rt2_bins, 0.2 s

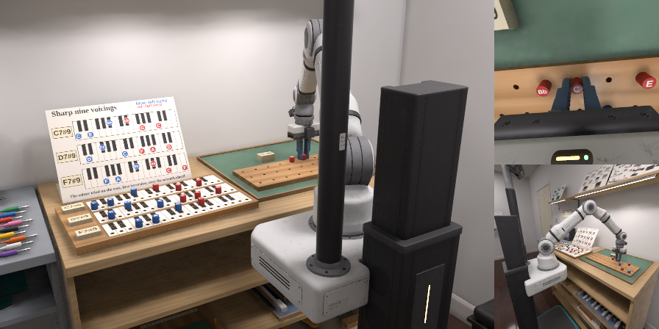R 609 -269 39, -1 1 -100, -1 -100 -1, 17. Base. Camera -757 701 586, 83 -45 -33, -48 -88 -2

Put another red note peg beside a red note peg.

0 128 128 133 128 128 128 254 128 128 128
